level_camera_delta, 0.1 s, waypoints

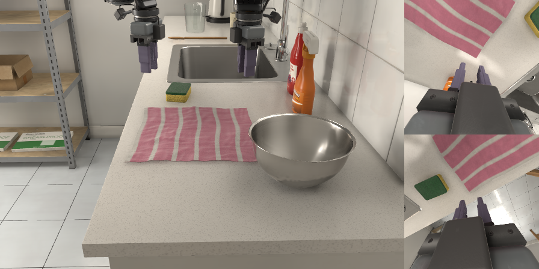R -145 306 996, 0 100 -2, -33 -2 -94, 28. L 120 314 991, 0 100 -1, -34 1 94, 30. Camera 444, 0 46 89, 100 0 0

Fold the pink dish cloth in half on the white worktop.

R505506513500484500500 L494503513499518500497
